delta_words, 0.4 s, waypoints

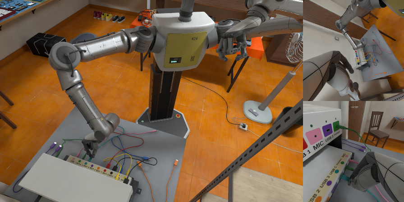R -275 861 357, -1 89 -45, -96 13 27, 0, tips 17 43 134, 17 59 136, 7 47 76, -11 44 68. L 317 365 526, 9 85 -51, 99 -5 9, 16, tips 16 -28 122, 17 -74 124, 7 -47 80, -11 -44 72. Base. Camera 923, 3 76 65, 100 -4 0

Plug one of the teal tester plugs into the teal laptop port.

R left 3 near 12 tipnear 1t501510497i502490496m500500500r500500500 L near 1 tipaway 0t500500500i500500500m500500500r500500499
